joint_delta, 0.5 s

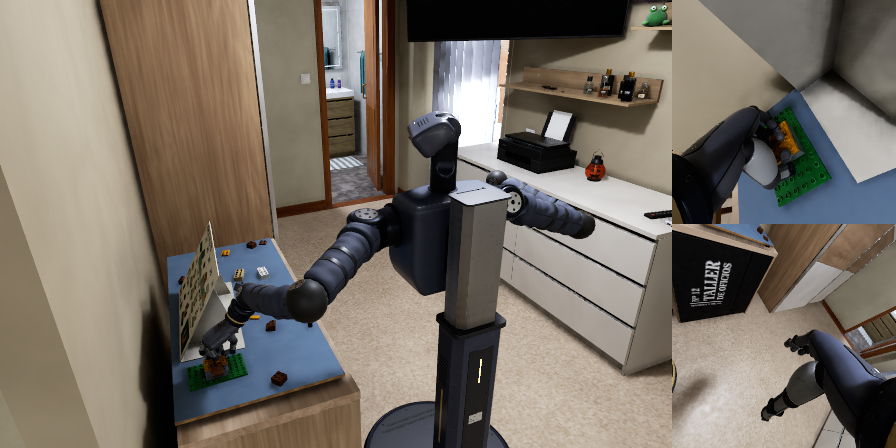R joints -21 66 29 133 77 -72 0, 388 -333 934, 0 0 -100, 86 50 0, 96, tips 15 -12 123, 21 106 124, 4 106 125, -13 107 122, -28 104 102. L joints 94 135 -120 118 33 -63 91, 143 659 811, 0 0 -100, -5 -100 0, 7, tips 18 -32 107, 18 -63 108, 6 -45 63, -11 -43 56, -22 -41 51. Torso joints 653. Base. Camera -980 694 1681, 86 -31 -40, -36 -93 -5

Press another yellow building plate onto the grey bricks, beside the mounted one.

R507509490502497504511500t500500500i500500500m500500500r500500500 L520485453472475521520493t501487494i502512494m500500500r500500500l500500500 B500500500
